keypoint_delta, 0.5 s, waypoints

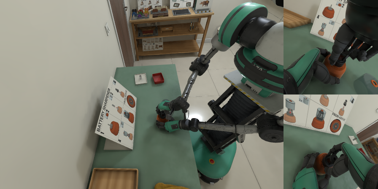R 65 784 473, -1 100 0, -77 -1 63, 41, tips 14 17 124, 24 73 126, 7 73 126, -10 40 66, -21 39 60. L 68 837 464, -38 57 73, 89 0 47, 79, tips 16 1 125, 24 -92 125, 6 -94 126, -10 -43 56, -22 -41 51. Base. Camera 860, -8 76 64, 99 10 0

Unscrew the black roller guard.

R500500499495500538506500463t503529493i498485497m499486495r500500495l501500496 L502501501483499492510498505t502456495i498524499m500521498r500500500l501502501 B500500501
